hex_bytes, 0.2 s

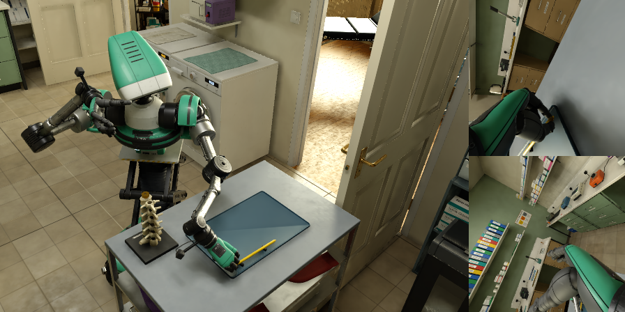R -337 640 1160, 94 -9 -33, -30 25 -92, 96, tips 15 -12 123, 21 106 124, 4 106 125, -13 107 122, -28 104 102. L 38 1161 1001, 35 87 34, -67 -2 74, 0, tips 15 -36 124, 16 -56 125, 7 -44 71, -10 -40 63, -21 -39 56. Base. Camera 1190, 3 56 83, 100 -5 0

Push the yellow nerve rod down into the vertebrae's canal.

8008008008008008000008008008008008008008008008008008008008008008007467F570280F95A803FFF8008008008008008008008007F48008017F47F98007EA800800800
